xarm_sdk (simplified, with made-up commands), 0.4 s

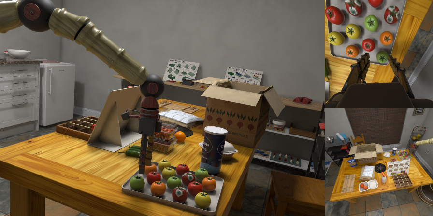R 545 -597 877, -1 0 -100, -85 -53 0, 62. Base. Camera -210 -1186 1302, 80 56 -22, 60 -80 11
arm.set_servo_cartesian([544.8, -596.8, 876.6, 179.8, 0.4, -57.8])
arm.set_gripper_position(399)
base.move(0.0, 0.0, 0.0)

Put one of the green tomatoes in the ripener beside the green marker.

arm.set_servo_cartesian([525.1, -593.4, 835.3, 179.8, 0.3, -57.2])
base.move(-0.1, -0.2, 0.0)
